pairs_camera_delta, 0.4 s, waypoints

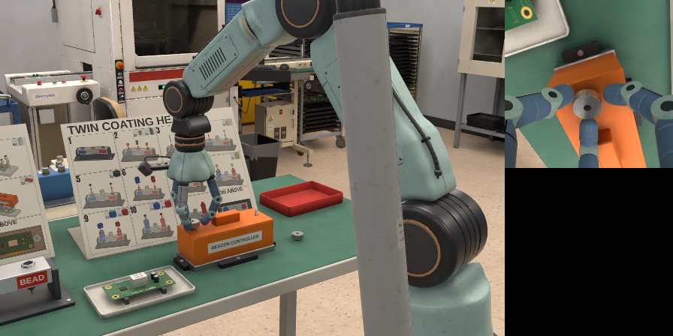R -122 105 1167, 0 96 29, 27 -28 92, 31, tips 0 -24 146, 20 11 147, -20 11 146. Base. Camera 1394, 0 -96 -29

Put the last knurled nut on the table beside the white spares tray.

position x=+0 y=+1 z=-1 rotation rx=+0.0 ry=-0.3 rz=-0.1 grip=-9 thumb thumb_x=+0 thumb_y=+4 thumb_z=+0 index index_x=-5 index_y=-2 index_z=+0 middle middle_x=+4 middle_y=-2 middle_z=+0 | base forward=+0 left=+0 turn_left=+0.0
